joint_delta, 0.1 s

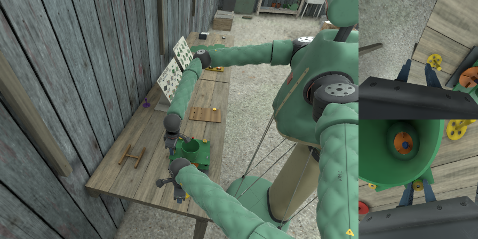R joints 80 5 -102 90 79 -77 -90, 670 239 126, 0 0 -100, 4 100 0, 25. L joints 70 80 -95 120 74 -70 54, 571 479 121, 0 -1 -100, 19 -98 1, 36. Torso joints 811. Base. Camera 484 890 944, 17 -73 -66, -97 -24 2

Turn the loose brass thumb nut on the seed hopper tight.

R488502515499491486784475 L501501501501501499500500 T499 B500500500
